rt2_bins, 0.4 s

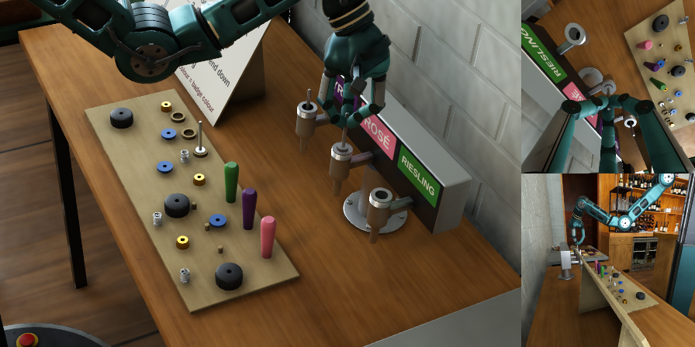R 555 225 230, 0 0 -100, -96 28 0, 0, tips 0 -8 152, 8 5 152, -7 4 152. Base. Camera 709 -799 1010, -20 72 -66, 95 30 4

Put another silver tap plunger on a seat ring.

0 128 128 110 128 128 128 255 128 128 128 128 128 128 128 128 128 128 128 128
